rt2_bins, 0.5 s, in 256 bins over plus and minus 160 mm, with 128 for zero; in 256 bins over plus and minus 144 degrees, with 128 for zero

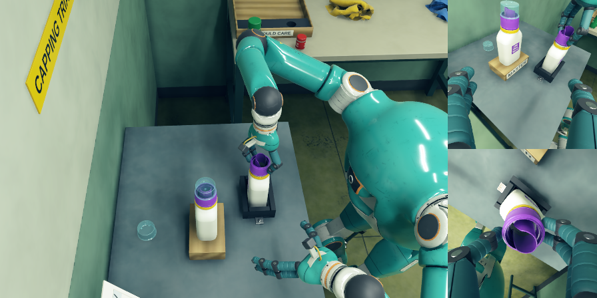R 414 -108 983, -1 1 -100, 45 -89 -1, 50, tips 0 -33 145, 12 34 147, -12 33 146. L 463 164 1026, 31 -81 -49, -92 -39 7, 126, tips 0 75 145, 12 -74 147, -12 -74 147. Camera 743 582 1939, -20 -61 -76, -96 29 1

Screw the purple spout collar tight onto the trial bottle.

0 128 128 128 128 128 92 186 128 131 128 128 125 127 128 125 128 128 128 128 128 128 128 0 128 128 128 128 128 128 128 128 128
